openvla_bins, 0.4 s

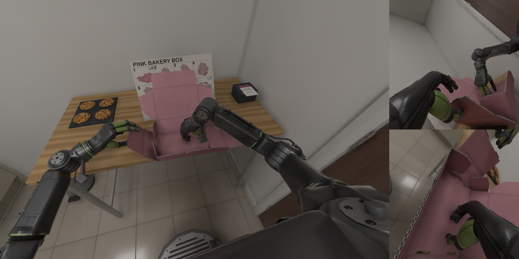R -5 39 689, 27 46 85, -96 8 27, 34, tips 15 22 124, 23 71 125, 6 71 125, -10 41 66, -22 39 60. L -240 21 566, 67 -4 74, -40 82 41, 46, tips 14 -12 125, 24 -74 126, 6 -73 125, -10 -40 66, -21 -39 60. Base. Head -17 48. Camera 1422, 0 -67 -74

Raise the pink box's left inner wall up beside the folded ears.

128 128 128 128 128 128 95 128 128 128 128 128 128 128 128 128 128 128 128 128 128 128 166 107 131 123 127 150 104 129 124 128 128 128 128 128 128 128 128 128 128 128 128 128 128 128 128 128 128
